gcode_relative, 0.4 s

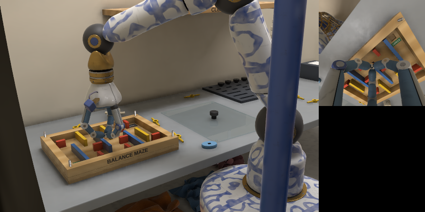R 321 347 79, 0 0 -100, 95 30 0, 10, tips 0 -13 132, 11 7 133, -10 7 133. Base. Camera -453 660 433, 81 -50 -32, -53 -85 -3

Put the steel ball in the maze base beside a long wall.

G91 G1 X0.0 Y0.0 Z0.0 A0.0 B0.0 C0.0 S0.0
M100 (base) 0.0 48.5 0.0
